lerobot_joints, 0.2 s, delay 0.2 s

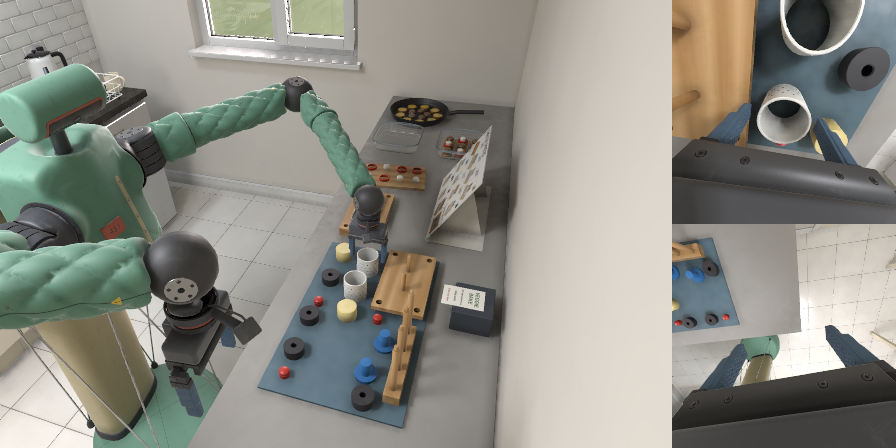R joints -14 124 24 106 123 -86 26, 653 -489 1311, 0 0 -100, 0 -100 0, 110. L joints 101 47 -114 104 -87 72 -43, 775 248 933, 0 0 -100, -99 13 0, 88. Torso joints 688. Base. Camera 935 -865 1900, -18 78 -60, 98 21 -3
{"right_j1.pos": -14.2, "right_j2.pos": 124.0, "right_j3.pos": 23.6, "right_j4.pos": 106.2, "right_j5.pos": 123.1, "right_j6.pos": -86.3, "right_j7.pos": 26.5, "right_grip.pos": 100, "left_j1.pos": 100.8, "left_j2.pos": 47.2, "left_j3.pos": -114.4, "left_j4.pos": 103.8, "left_j5.pos": -87.0, "left_j6.pos": 71.9, "left_j7.pos": -43.0, "left_grip.pos": 80, "t1.pos": 688.3, "forward.pos": 0.0, "left.pos": 0.0, "turn_left.pos": 0.0}

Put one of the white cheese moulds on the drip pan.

{"right_j1.pos": -14.1, "right_j2.pos": 123.9, "right_j3.pos": 23.5, "right_j4.pos": 106.2, "right_j5.pos": 123.1, "right_j6.pos": -86.3, "right_j7.pos": 26.5, "right_grip.pos": 100, "left_j1.pos": 100.0, "left_j2.pos": 47.0, "left_j3.pos": -114.5, "left_j4.pos": 103.6, "left_j5.pos": -87.7, "left_j6.pos": 71.3, "left_j7.pos": -42.8, "left_grip.pos": 80, "t1.pos": 688.3, "forward.pos": 0.0, "left.pos": 0.0, "turn_left.pos": 0.0}
